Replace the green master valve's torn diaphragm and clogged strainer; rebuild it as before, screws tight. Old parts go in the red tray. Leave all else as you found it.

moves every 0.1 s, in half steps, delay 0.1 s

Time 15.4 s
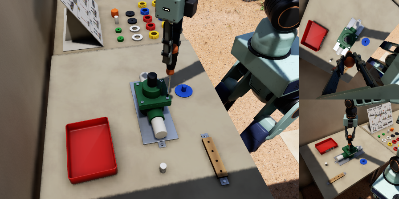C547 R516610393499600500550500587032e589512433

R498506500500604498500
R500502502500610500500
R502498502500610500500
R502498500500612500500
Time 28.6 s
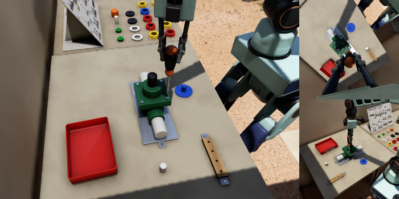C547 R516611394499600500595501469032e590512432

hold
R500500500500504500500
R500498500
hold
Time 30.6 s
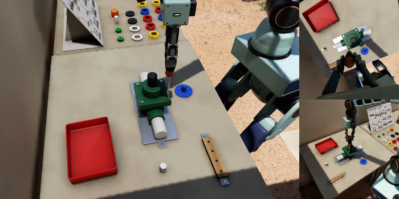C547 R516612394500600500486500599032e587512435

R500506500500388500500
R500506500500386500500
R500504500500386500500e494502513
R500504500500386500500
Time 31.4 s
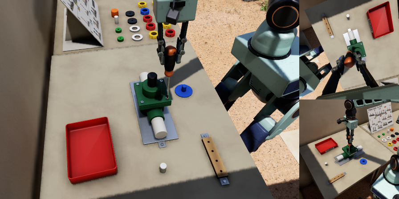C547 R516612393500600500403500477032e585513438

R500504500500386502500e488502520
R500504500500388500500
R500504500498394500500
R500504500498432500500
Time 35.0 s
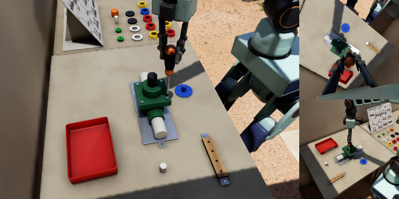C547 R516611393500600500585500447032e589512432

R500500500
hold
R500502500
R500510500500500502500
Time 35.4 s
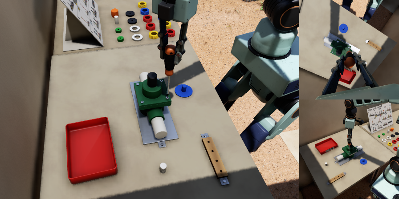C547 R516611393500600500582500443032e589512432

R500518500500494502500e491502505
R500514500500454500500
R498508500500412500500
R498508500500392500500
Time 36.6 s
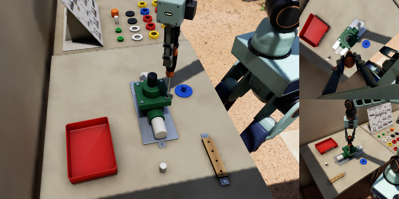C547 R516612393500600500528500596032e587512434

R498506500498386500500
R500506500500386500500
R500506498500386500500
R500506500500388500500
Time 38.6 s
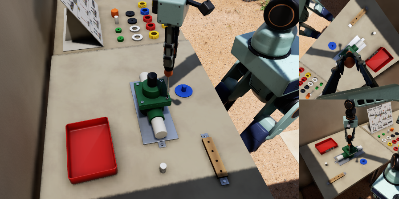C547 R516612393500600501469501405032e580515446

R500494500500588500500
R498500498500608500500
R498500500502612500500
R498500502502610498500
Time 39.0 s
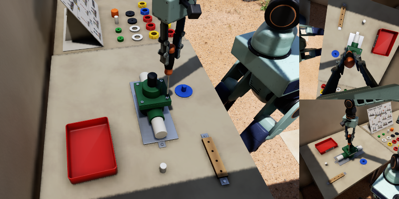C547 R516611393500600500424500434032e583513442

R500498500500610500500e507500491
R500498500500612500500
R500500502500612500500
R500500500500610500500
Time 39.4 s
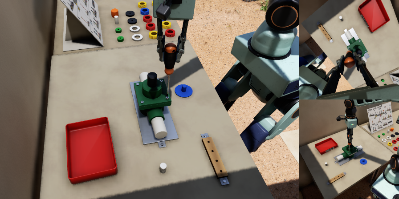C547 R516610393500600500403500522032e585513439

R500500500500610500500
R500500502500612500500
R500500502500612500500
R500500500500610500500
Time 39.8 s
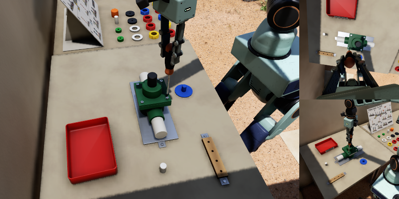C547 R515610394500600499451500587032e587512436

R500500500500612500500
R500500502500612498500
R502500502500612498500
R502500500500612500500
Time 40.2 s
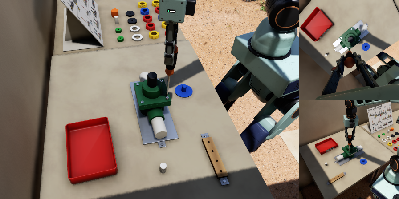C547 R516610394500600499532501595032e588512435

R502500498502610500500
R500500500502610500500
R500500500500612500500e498500502
R500498500500612500500
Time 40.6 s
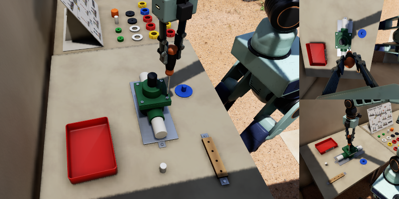C547 R516611393500600500591500541032e588512433

R500500500500612500500
R502500498500610500500
R502500498500604500500
R500500500500566500500
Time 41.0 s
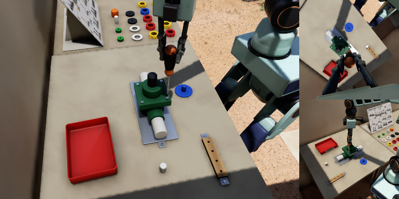C547 R516610393500600500592500460032e589512433

hold
R500500500500504500500
R500498500
hold
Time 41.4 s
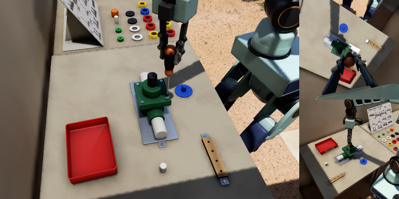C547 R516611393500600500582500443032e589512433

R500500500
R500510500502500500500
R500518500502492500500
R500514500500454500500
R500508502500412500500
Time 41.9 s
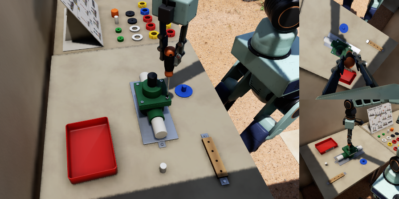C547 R516612393500600500582501443032e588512433

R500508502500392500500
R500506502500388500500
R500506502500388500500
R498504502500386500500
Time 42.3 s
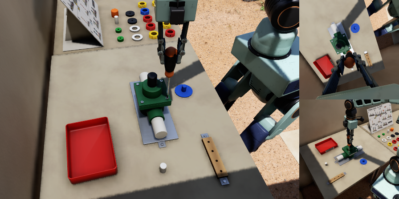C547 R516612393499600500600501503032e588512433

R498504502502388500500e491502511
R498504500500388502500
R498504502500388502500
R498504500500386502500
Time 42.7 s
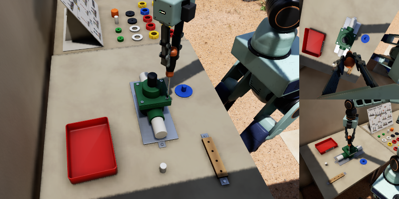C547 R516612394500600499556501583032e587512435

R498504500500388500500
R498504500500386500500
R500504500500388500500
R500504500500386502500
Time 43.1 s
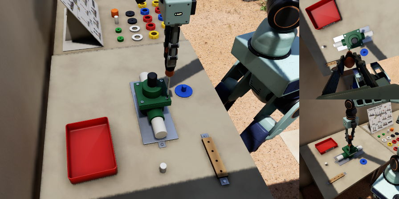C547 R515612394500600499477501597032e586513436

R500504500500386502500e492502513
R500504500500388502500
R498504500500386502500
R498504498500386502500
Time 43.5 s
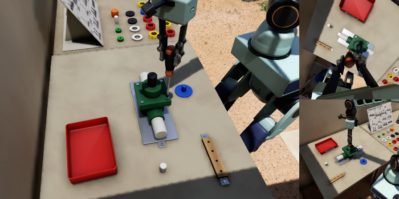C547 R516612393500600499412501548032e585513439

R498504498500388502500
R498504500498388502500e488504520
R500504500498386502500
R500504500498388502500
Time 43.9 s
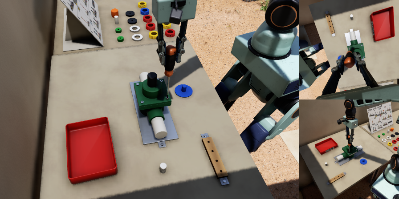C547 R516612393501600500406501467032e582514442

R500502498498386502500
R498502498498394502500e480510531
R498502500498434502500
R498502500498474500500
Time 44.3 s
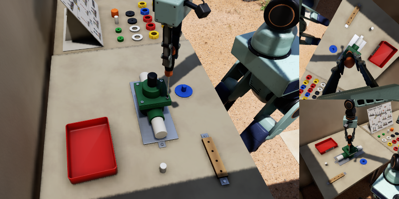C547 R516612393501600501459501409032e578515447

hold
hold
R500494498
R502486498498508500500
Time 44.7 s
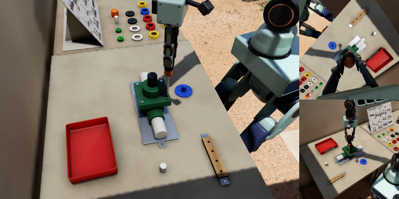C547 R516612393501600501470501405032e578516448

R500486498498548500500
R500494500500588500500
R498498500502606500500
R500500500502610500500
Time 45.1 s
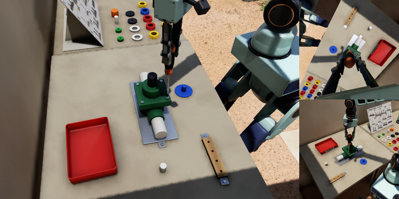C547 R516610393501600499439500420032e581514445

R500500500500612500500
R500500500500610500500
R498500502500610500500
R498500502500612500500
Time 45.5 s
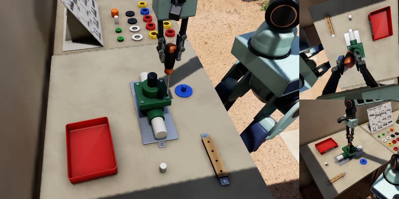C547 R516610393500600499400500490032e585513440

R500500502500610500500e503500496
R500500500502610500500
R500500502500612498500
R500498500500612498500
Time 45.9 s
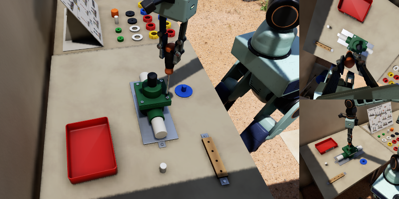C547 R516610393499600499420500560032e586512438

R500498502500612500500
R500500500500610500500
R502500500500610500500
R500500500502612500500
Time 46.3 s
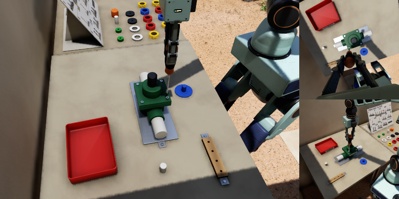C547 R516610394500600499501501600032e587512436

R500500500502612500500
R502500500500612500500
R502500502500612500500
R502500500500610500500
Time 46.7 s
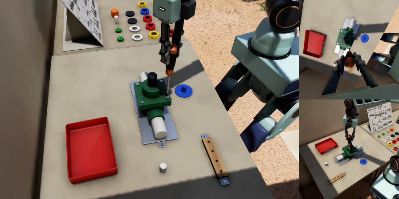C547 R516610393500600500575500567032e588512434

R500500500500612500500
R500500500500612500500
R500500500500610500500e498500502
R500500498502604500500
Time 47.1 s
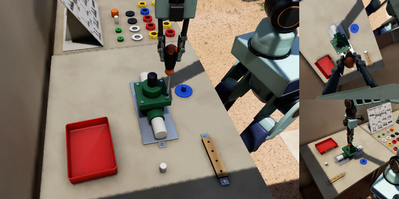C547 R516610394500600500599500490032e589512433

R500500500502566500500
R502498498500524500500
R500498500
hold
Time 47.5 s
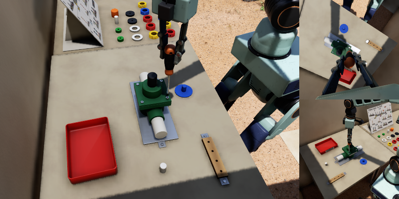C547 R516610393500600501582500443032e588512433

R500502500500500500500
R500510500
R500518500498494500500
R500516500498454500500
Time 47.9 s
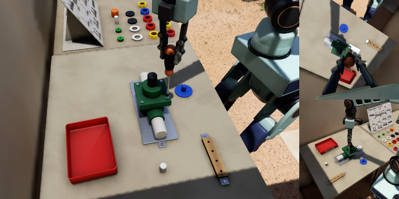C547 R516611393500600500582500443032e588512433

R500510502500412500500
R500508502500392500500
R500506502500388500500
R500506502500386500500
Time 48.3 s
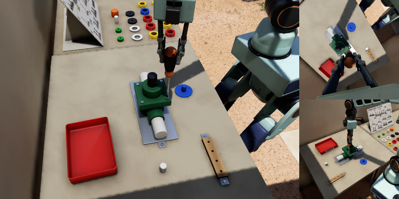C547 R516612393500600499598500482032e588512434

R498506502502386500500
R498506502502386500500e489504511
R498506500500386500500
R498506502500388500500
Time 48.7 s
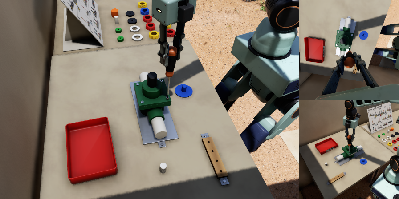C547 R516612393500600500572500569032e587512435

R500506500500388502500
R500506500500386502500
R500506500500388500500
R498506500500388500500
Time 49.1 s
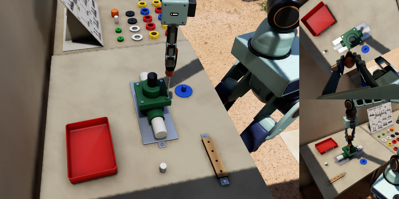C547 R516612393500600500497500600032e586513436

R500506500500386500500e490502515
R500506500500386502500
R498506500500388502500
R498506500500388502500
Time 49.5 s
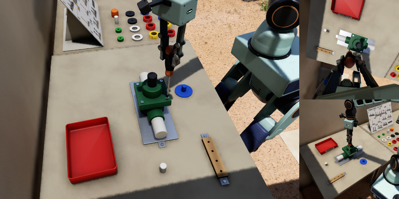C547 R516612393500600500424500565032e584513439

R498506500500386502500e488504520
R498506500500386502500
R498506500498388502500
R500506500498388502500
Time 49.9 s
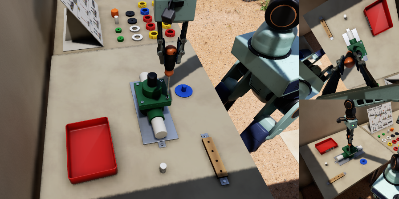C547 R516612393501600500400501497032e581514443

R500506500498386502500e484510530
R500504500498388502500
R498504500498394502500
R498504498498432502500
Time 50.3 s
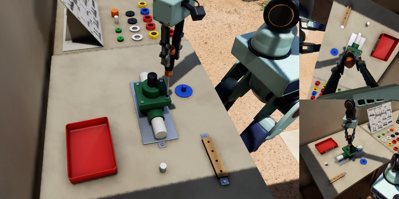C547 R516612393500600500442501418032e578516449

hold
hold
hold
R500496500
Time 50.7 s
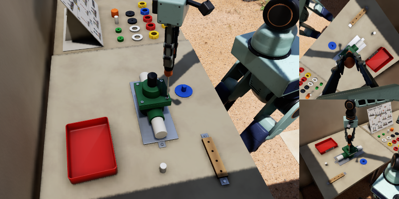C547 R516612393500600501469501405032e576517451

R498488500498506500500
R500486502500546500500
R503492508500588500500
R506496513500606500500
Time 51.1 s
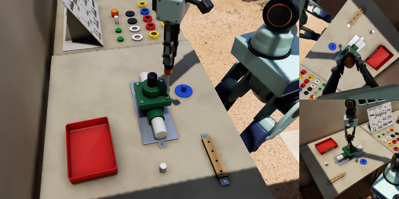C547 R516611394500600500456500410032e578516450

R509498521500610500500
R509498527502610500500
R508498533502612500500
R505500540500612500500
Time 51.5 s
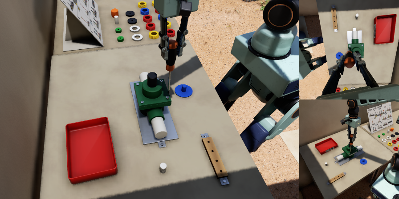C547 R517610398500600500404500470032e588512442

R497500545500612500500
R490498548502612498500
R481500547502610498500
R473502544500610500500e484502518
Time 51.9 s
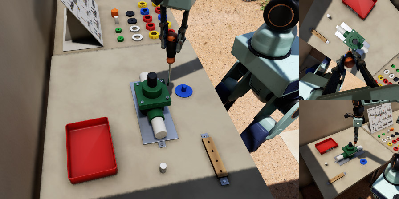C547 R517610407500600500414500552032e594511438

R464502539500612500500
R455500532500612500500
R452502522500612500500
R451502512502610502500
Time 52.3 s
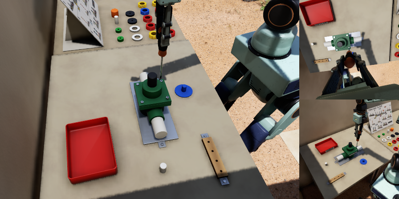C547 R511610415500600500470500595032e588512442

R450502504502610502500
R453502494500612500500
R456502485500614500500e458516501
R463502480500612502500e465514496
